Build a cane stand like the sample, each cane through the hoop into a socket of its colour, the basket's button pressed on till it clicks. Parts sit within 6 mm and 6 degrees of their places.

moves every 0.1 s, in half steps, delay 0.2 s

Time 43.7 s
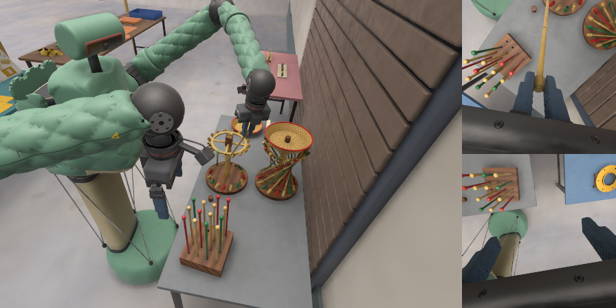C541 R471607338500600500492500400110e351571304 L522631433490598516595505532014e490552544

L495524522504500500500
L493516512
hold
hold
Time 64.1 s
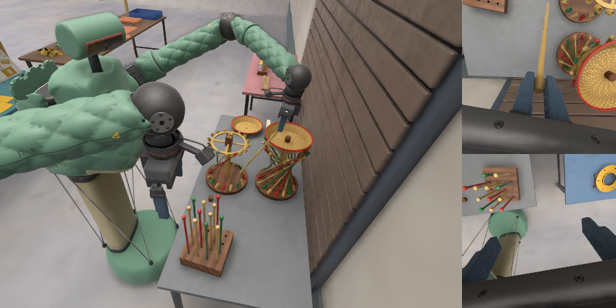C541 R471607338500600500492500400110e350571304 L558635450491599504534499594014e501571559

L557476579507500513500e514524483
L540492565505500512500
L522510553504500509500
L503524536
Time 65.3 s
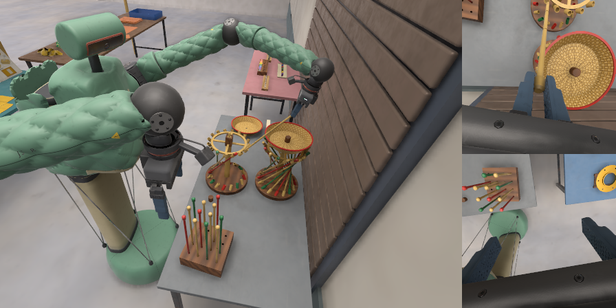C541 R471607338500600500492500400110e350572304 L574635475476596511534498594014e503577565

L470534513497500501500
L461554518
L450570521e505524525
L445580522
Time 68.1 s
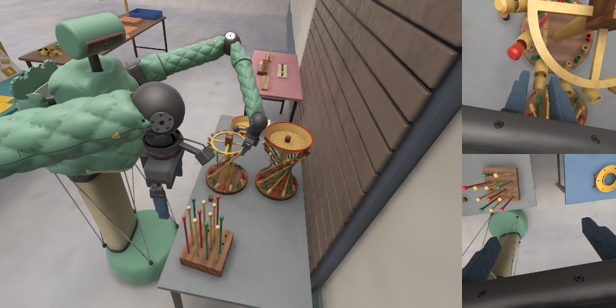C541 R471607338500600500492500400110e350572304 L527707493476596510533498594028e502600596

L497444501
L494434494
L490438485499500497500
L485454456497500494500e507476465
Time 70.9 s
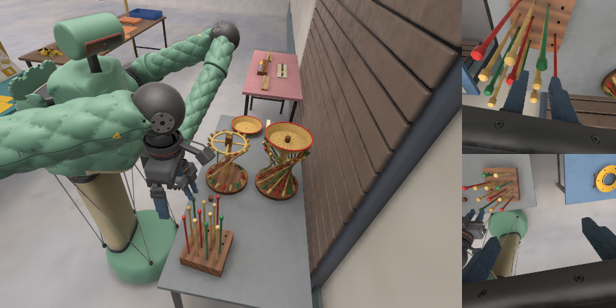C541 R471607338500600500492500400110e351570305 L473689404531594489535500594028e495568509

hold
L497498501
hold
hold
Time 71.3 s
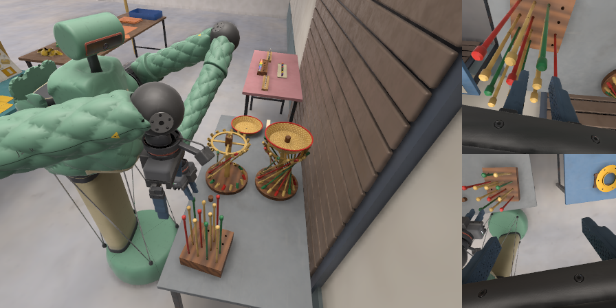C541 R471607338500600500492500400110e351571304 L472689404531594488535500594028e495568509

hold
hold
hold
L496520503
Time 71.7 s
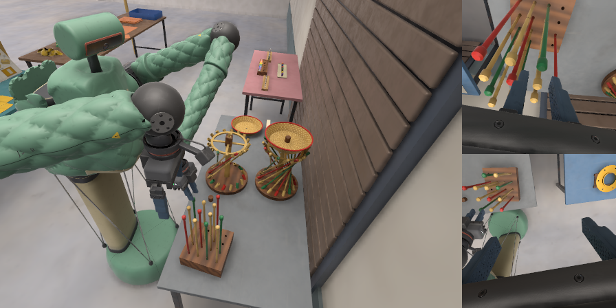C541 R471607338500600500492500400110e351571304 L472689404531594488535500594028e495569509

L497540505
L497544505
L498534504
L498518504
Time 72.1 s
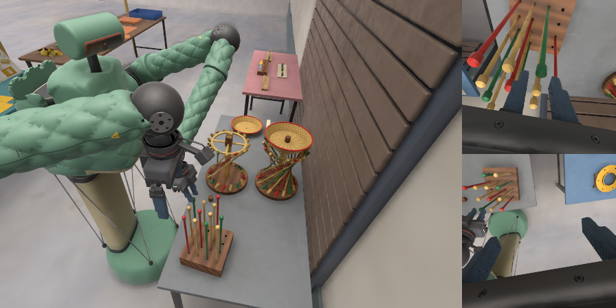C541 R471607338500600500492500400110e351571304 L472694404531594488535500594028e496571507

hold
hold
L496496503499500497480
hold
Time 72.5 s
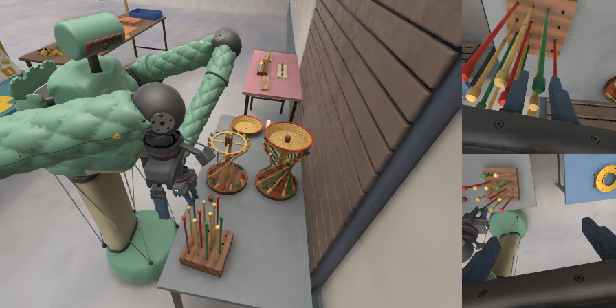C541 R471607338500600500492500400110e351571304 L472699404531594488535500594028e497574505

L499498502500500500500
hold
L498492504
L496468503e494486503
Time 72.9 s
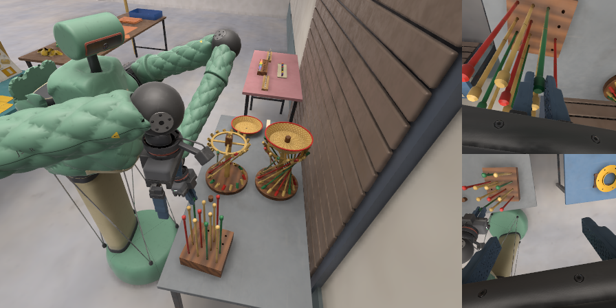C541 R471607338500600500492500400110e351571304 L472699404532594488535500594015e497574505

L496438503e488470514
L496414503e487462525
L501402503e489464533
L517406514501498503500e496470546
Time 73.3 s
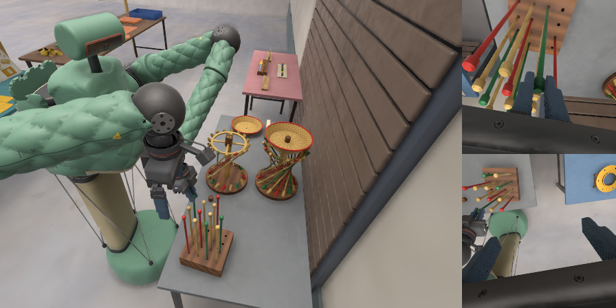C541 R471607338500600500492500400110e351571304 L472693404532594488535500594015e495570507

L537422529502494505500e504482559
L558432545501492507500e510492574
L570440556502492508500
L574438561502492508500
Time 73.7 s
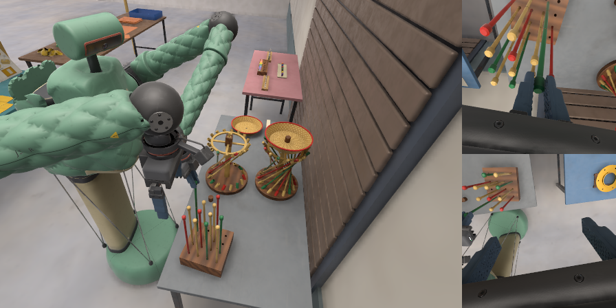C541 R471607338500600500492500400110e351570304 L476673407530595489533500594015e494561519

L571438561502492508500
L571438561502490508500
L571440559502490508500
L572440557502492508500
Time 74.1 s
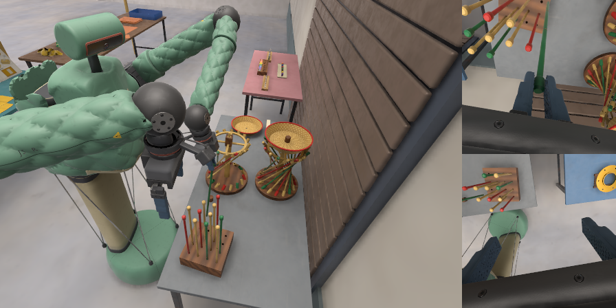C541 R471607338500600500492500400110e351571304 L492661419524597492527501596015e496560540

L573440558503492506500e499504552
L576438562502490508500e497504548
L574436561502490508500
L572440560502492508500
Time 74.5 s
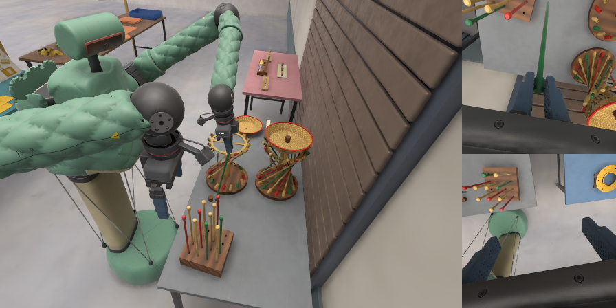C541 R471607338500600500492500400110e351571304 L508648431519598496521500598015e495560556

L574436561502492508500
L574438561504490509500
L572440560505490507500
L573444562502490508500
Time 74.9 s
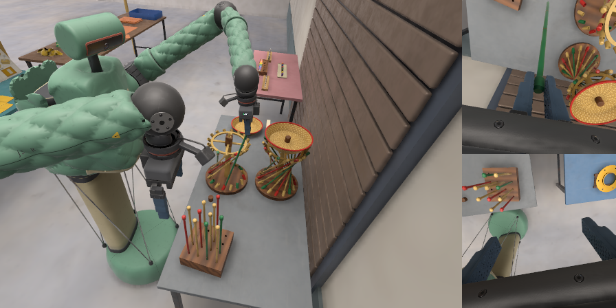C541 R471607338500600500492500400110e351571304 L525635443512599499514500599015e494561568

L574448565502490508500
L576458570504490509500e506512506
L578464574503488511500e508512502
L577472576502486513500
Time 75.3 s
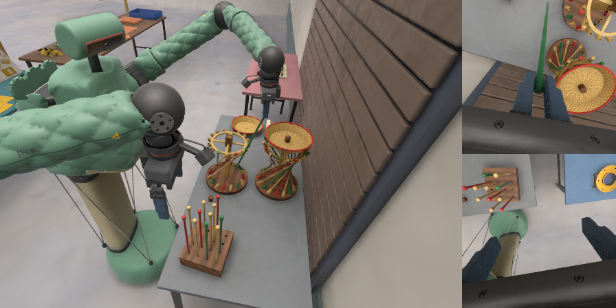C541 R471607338500600500492500400110e350571304 L542624456505600502507498600015e493563574

L577482580504486514500
L574494581506486515500
L573502580506486515500
L573510583504484514500
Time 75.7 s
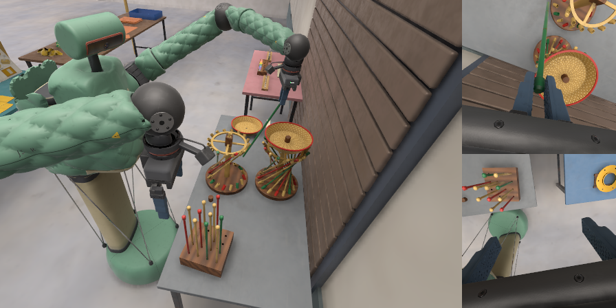C541 R471607338500600500492500400110e350571304 L560618472495600504498496600015e494565578

L569518583504484514500
L566526584506484515500
L560532578506484515500e527540471
L543544567505486512500
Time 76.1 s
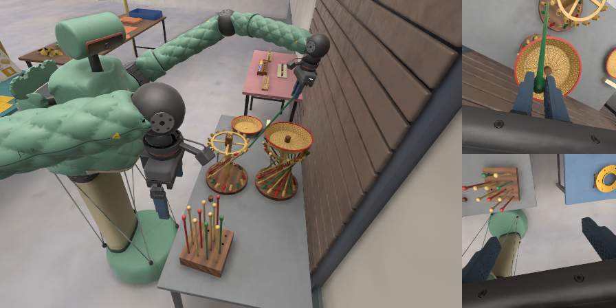C541 R471607338500600500492500400110e350572304 L576621489483598506487491599015e497572579

L522548548502492508500
L503546529503496504500
L489534512
L486520504
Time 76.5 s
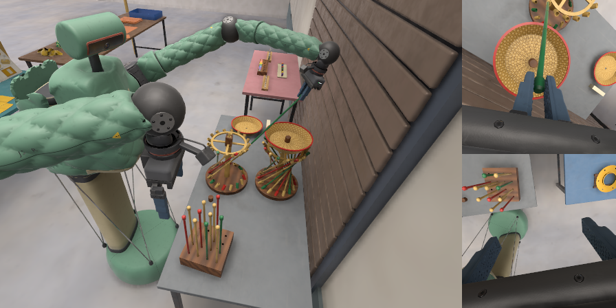C541 R471607338500600500492500400110e350572304 L586630503473596507478486597015e501579578

hold
hold
L499498502499500502500
hold
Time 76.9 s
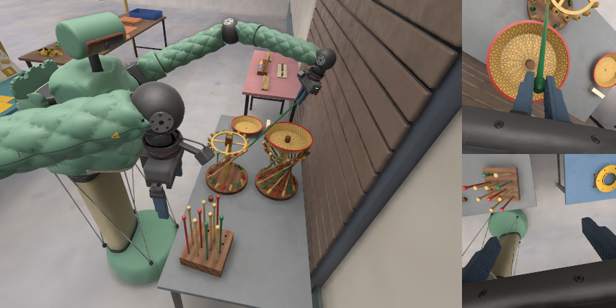C541 R471607338500600500492500400110e350572304 L585635504473596508478486596015e501581581

hold
hold
hold
L495494504
